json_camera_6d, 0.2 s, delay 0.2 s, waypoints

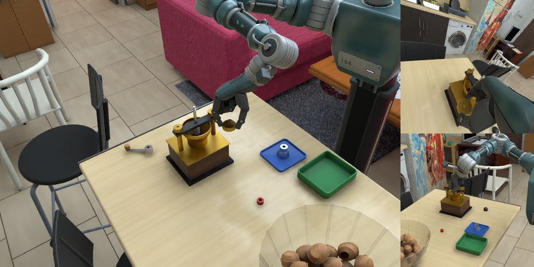R 75 -27 927, 0 87 49, -96 -14 25, 18, tips 15 24 124, 15 69 125, 7 45 62, -10 42 56, -22 41 51. Camera 796, -7 -74 -67
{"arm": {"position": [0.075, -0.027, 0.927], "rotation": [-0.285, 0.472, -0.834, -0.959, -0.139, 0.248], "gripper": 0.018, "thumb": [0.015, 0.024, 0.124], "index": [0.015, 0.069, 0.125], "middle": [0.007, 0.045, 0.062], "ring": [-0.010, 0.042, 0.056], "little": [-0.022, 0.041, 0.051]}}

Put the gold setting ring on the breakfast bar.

{"arm": {"position": [0.128, 0.049, 0.963], "rotation": [-0.317, 0.467, -0.825, -0.948, -0.161, 0.273], "gripper": 0.004, "thumb": [0.017, 0.034, 0.122], "index": [0.016, 0.060, 0.123], "middle": [0.007, 0.045, 0.062], "ring": [-0.011, 0.042, 0.056], "little": [-0.021, 0.040, 0.051]}}
